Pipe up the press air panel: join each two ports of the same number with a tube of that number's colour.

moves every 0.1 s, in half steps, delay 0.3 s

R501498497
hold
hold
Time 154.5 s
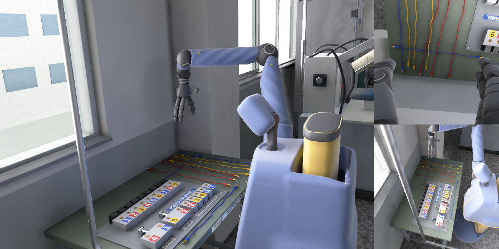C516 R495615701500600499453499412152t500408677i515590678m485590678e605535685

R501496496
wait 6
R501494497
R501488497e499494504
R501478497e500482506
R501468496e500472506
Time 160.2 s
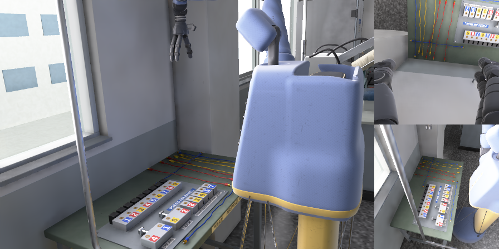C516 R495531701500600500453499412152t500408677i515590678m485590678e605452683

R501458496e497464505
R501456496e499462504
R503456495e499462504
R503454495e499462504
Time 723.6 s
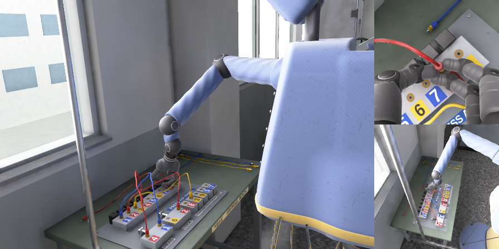C516 R462682622472587540595519525000t500492658i515518661m485500658e547544656

hold
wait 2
R501498496503500503500
R503500495506500505500
R503502495505500503500
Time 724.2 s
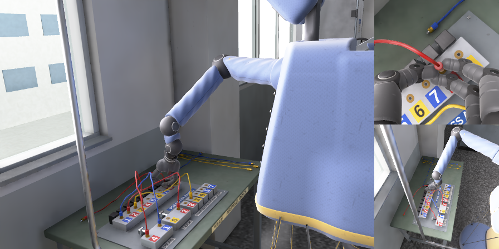C516 R462682622471587540595520525000t500492658i515518661m485500658e547544656

R501502496
R501502496
hold
R501500497
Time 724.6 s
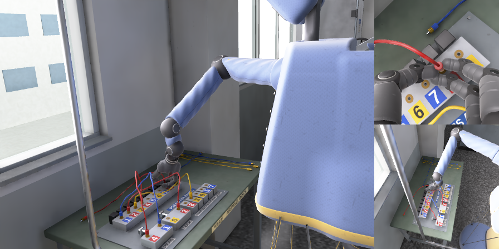C516 R462682622469585543594521526000t500492658i515518661m485500658e545545656

R501502497t500512492i500486493m500494496
R501502497t500514491i500485492m500492495
R501502497t500516489i500483491m500491494
Rt500518487i500481490m500489493
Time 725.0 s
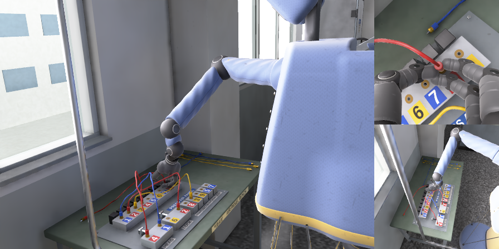C516 R462683622469585543594521526000t500492658i515518661m485500658e545546656

R503502497t500519486i500479489m500488492
Rt500520485i500479488m500488491
hold
hold
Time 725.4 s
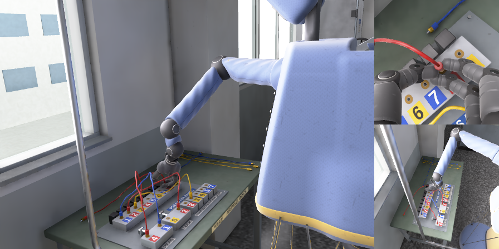C516 R462683622469585543594521526000t500492658i515518661m485499657e545546656

Rm500488492
R503502495
hold
R503502495
R503504495
hold
